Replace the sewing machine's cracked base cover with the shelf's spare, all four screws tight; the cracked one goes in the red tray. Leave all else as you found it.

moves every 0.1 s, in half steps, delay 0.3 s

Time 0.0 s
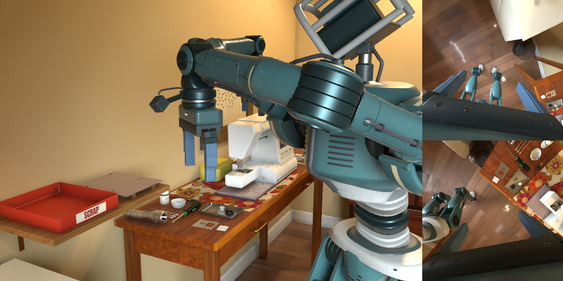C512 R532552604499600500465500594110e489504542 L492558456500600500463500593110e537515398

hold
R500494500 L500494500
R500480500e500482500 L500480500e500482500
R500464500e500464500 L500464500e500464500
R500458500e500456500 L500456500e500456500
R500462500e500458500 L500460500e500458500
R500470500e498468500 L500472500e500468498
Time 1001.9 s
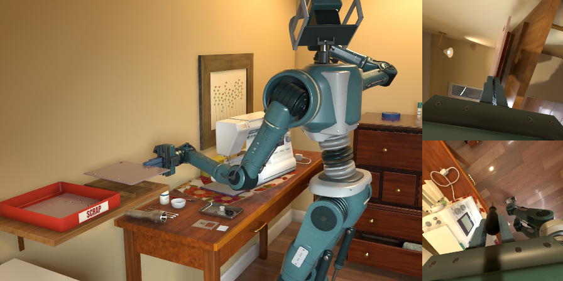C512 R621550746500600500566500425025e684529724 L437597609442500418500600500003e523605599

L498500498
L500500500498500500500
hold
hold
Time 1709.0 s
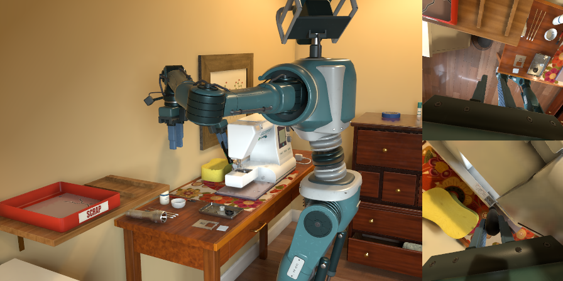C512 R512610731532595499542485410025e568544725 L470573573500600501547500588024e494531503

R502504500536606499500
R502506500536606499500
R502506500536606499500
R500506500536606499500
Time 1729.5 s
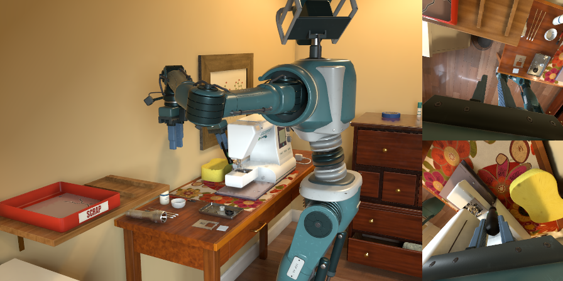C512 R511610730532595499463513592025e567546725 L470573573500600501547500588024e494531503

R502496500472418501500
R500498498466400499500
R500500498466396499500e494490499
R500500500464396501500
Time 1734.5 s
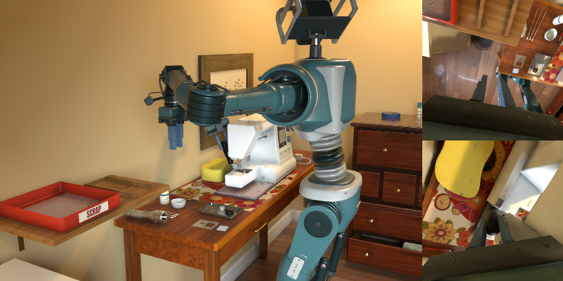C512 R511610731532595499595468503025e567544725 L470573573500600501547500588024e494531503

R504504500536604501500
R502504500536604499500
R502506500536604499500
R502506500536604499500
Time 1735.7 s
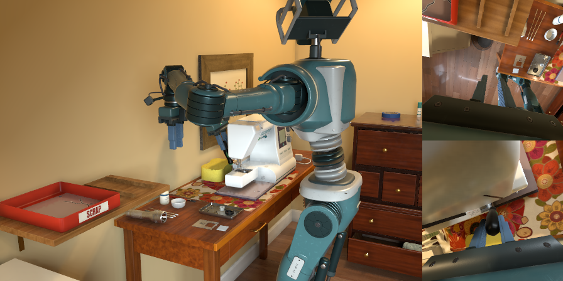C512 R512610730532595499426524437025e568545725 L470573573500600501547500588024e494531503

R500506500536604499500
R502506500536604499500
R502506500536604499500
R502506502536604499500
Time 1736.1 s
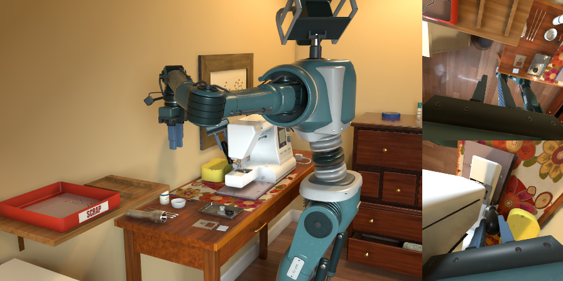C512 R512610730532595499405532504025e567545725 L470573573500600501547500588024e494531503

R500506502536604499500
R500506502532596499500
R502502502520560500500
R502498502506514499500
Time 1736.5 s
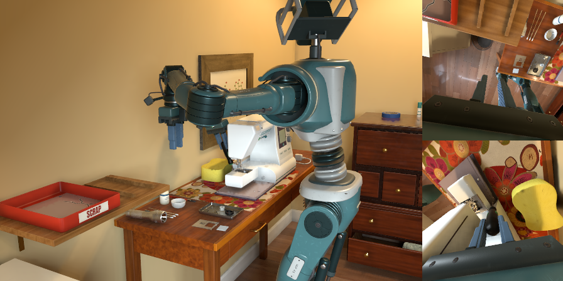C512 R511610730532595499447518583025e567545725 L470573573500600501547500588024e494531503

R502496500486460501500
R502496500472418501500
R500498500466400499500
R500498498466396499500
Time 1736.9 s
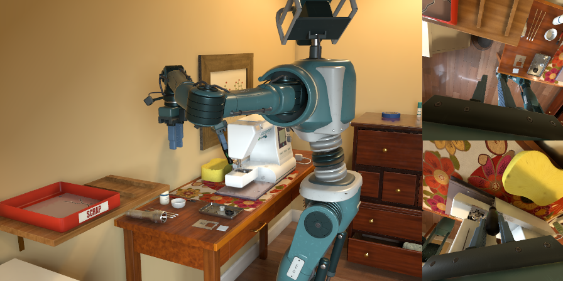C512 R511610730532595499474509596025e568545725 L470573573500600501547500588024e494531503

R500498498466396501500
R502500500464396501500
R502500500464396501500
R500500500464396501500
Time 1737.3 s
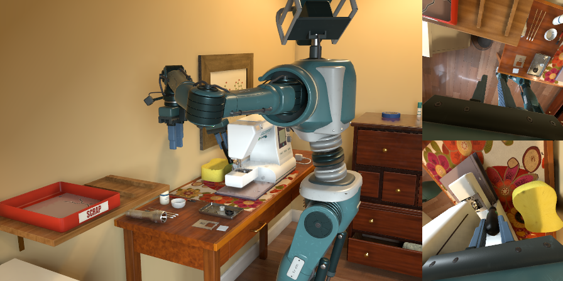C512 R512610730532595500417528549025e568545725 L470573573500600501547500588024e494531503

R500498500464396501500
R500498500464396501500
R502500502464396501500
R502500502466396501500
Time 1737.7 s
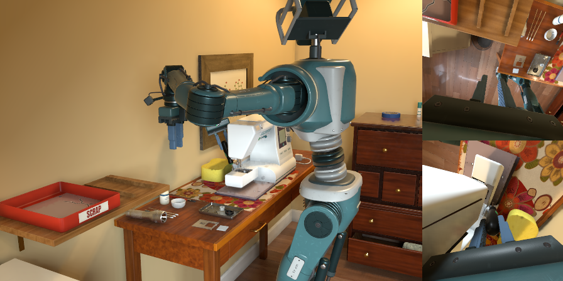C512 R512610730532595499410530469025e568545726 L470573573500600501547500588024e494531503

R500500500466396501500
R500498500464396499500
R500500502464396499500
R498500502464396501500
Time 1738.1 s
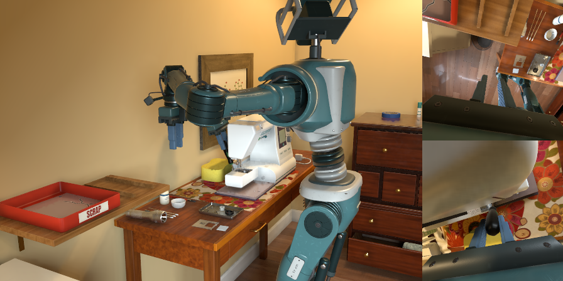C512 R512610730531595500461513409025e568544726 L470573573500600501547500588024e494531503

R498500502464398501500
R498500500464396501500
R498500500464396501500
R498498500464396501500
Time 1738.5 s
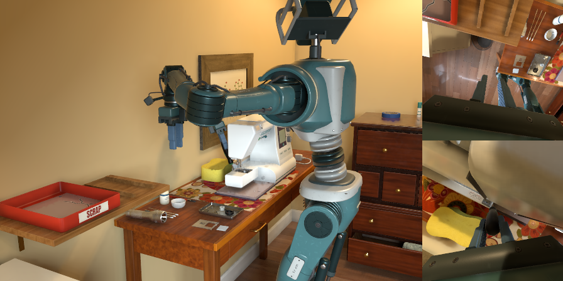C512 R512610731532595499528490405025e568544726 L470573573500600501547500588024e494531503

R498500500464396501500
R500500498464396501500
R500500498466396499500
R498500498464396501500
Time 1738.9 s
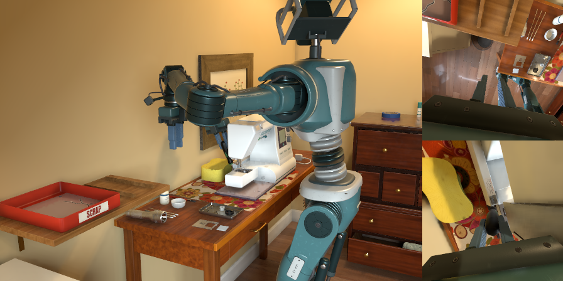C512 R511609731531595499589470467025e568544725 L470573573500600501547500588024e494531503

R498500500464396501500
R498500500464396501500
R500500498464396501500
R500500498468404501500
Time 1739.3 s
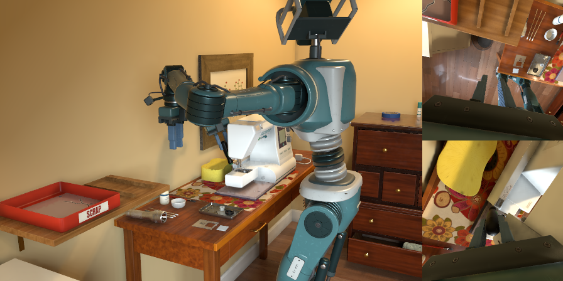C512 R511610730532595499588471538025e567544725 L470573573500600501547500588024e494531503

R500504500480440500500
R502506500494478499500
R502508500500496500500
hold
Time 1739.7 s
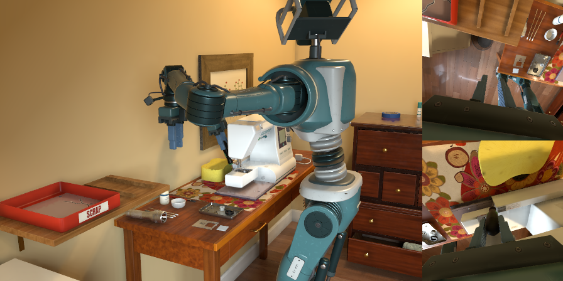C512 R511610730531595499535489593025e567544725 L470573573500600501547500588024e494531503

hold
hold
R500502500
R498496498
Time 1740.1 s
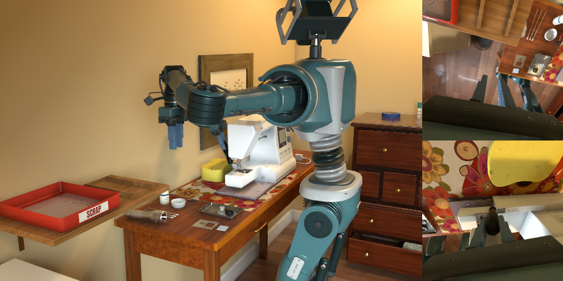C512 R511610730532595499526492596025e567544725 L470573573500600501547500588024e494531503

R500496500
R500496502
hold
hold
R500500500
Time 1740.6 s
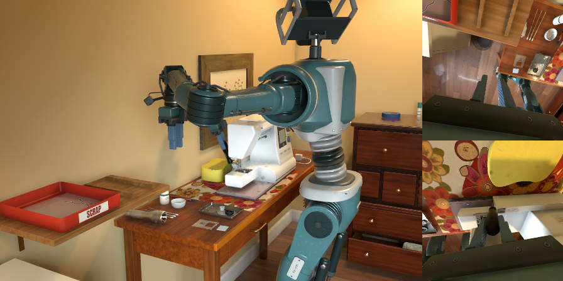C512 R511609730532595500526492596025e567544725 L470573573500600501547500588024e494531503

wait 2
R502500502
hold
R502504502
R502508500
R502506500
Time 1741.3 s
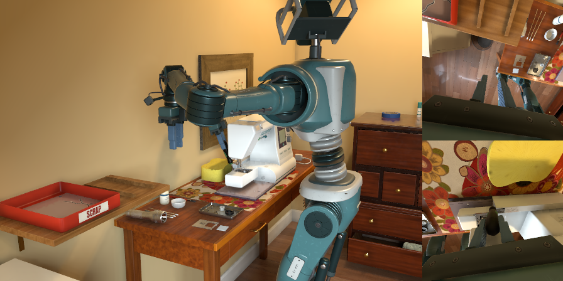C512 R511609730532595499526492596025e567544725 L470573573500600501547500588024e494531503

hold
hold
R502504502514542499500
R502506502530586499500e500496500
R502506502536604499500
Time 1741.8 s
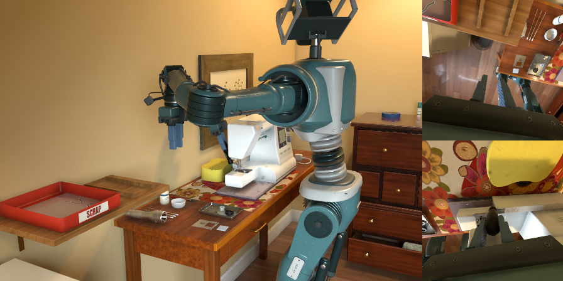C512 R511610730532595500526492596025e567544725 L470573573500600501547500588024e494531503

R502504502536604499500
R502504502536604499500
R504504502536606499500
R504504502536606499500
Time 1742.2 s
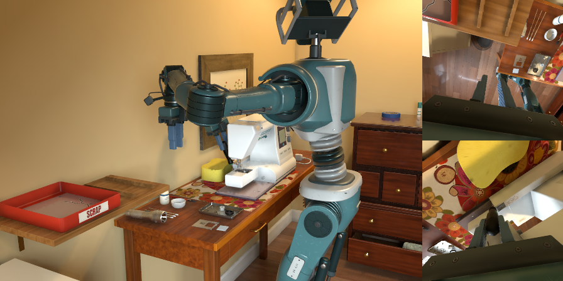C512 R511610731532595500581473553025e567544725 L470573573500600501547500588024e494531503

R504504502536604499500
R504504500536604499500
R504504500536604499500
R504504500536604499500
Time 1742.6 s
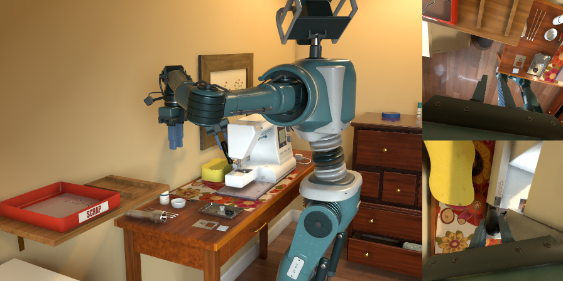C512 R512610731532595499591469473025e567544725 L470573573500600501547500588024e494531503

R502506500536606499500
R502506500538606499500
R502506498538604499500
R502504498536604499500
